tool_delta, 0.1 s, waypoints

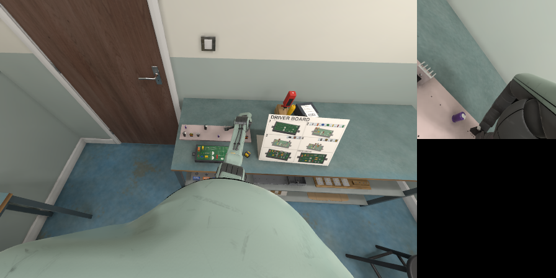R 245 880 655, 34 94 3, 10 -7 99, 0, tips 19 45 148, 22 64 150, 8 52 78, -13 50 70. Base. Camera 936, 0 84 54, 100 0 0

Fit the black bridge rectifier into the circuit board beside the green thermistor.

R555443459500500500500t501508498i501492497m500502497r500503498 B500500500
